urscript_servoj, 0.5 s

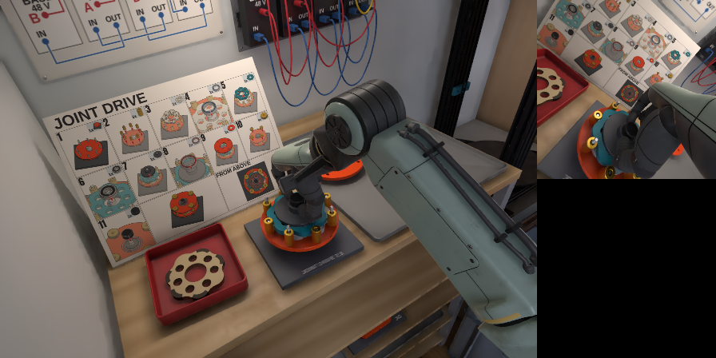R joints -5 -4 121 -3 -79 4, 542 48 88, 4 0 -100, 100 0 4, 15, tips 23 33 129, 23 79 131, 8 54 76, -14 52 67. Torso joints 681. Base. Camera 155 265 504, 72 -31 -62, -48 -87 -11
servoj([-0.0866, -0.0631, 2.1190, -0.0577, -1.3748, 0.0763])
rq_move(223)
set_thumb([0.023, 0.033, 0.129])
set_index([0.023, 0.079, 0.131])
set_middle([0.008, 0.054, 0.076])
set_ring([-0.014, 0.052, 0.067])
set_torso([0.681])
set_base([0.000, 0.000, 0.0000])

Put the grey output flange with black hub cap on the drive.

servoj([-0.0877, -0.0696, 2.1137, -0.0586, -1.3631, 0.0781])
rq_move(217)
set_thumb([0.023, 0.030, 0.129])
set_index([0.023, 0.080, 0.131])
set_middle([0.008, 0.053, 0.077])
set_base([0.000, 0.000, -0.0003])
